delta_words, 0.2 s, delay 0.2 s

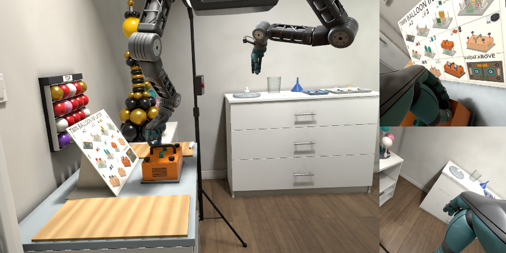R 341 81 1591, 0 100 0, 7 0 100, 96, tips 15 -12 123, 21 106 124, 4 106 125, -13 107 122. L -181 369 1324, 0 100 -1, 71 1 70, 16, tips 15 -29 124, 23 -60 125, 6 -62 125, -10 -43 56. Base. Camera 476, -1 22 98, 100 6 0

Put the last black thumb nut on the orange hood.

R left 1 L left 1 away 2 cw 53 tipright 1 close 15t500487496i499505498m500507497r500500500 B500500500
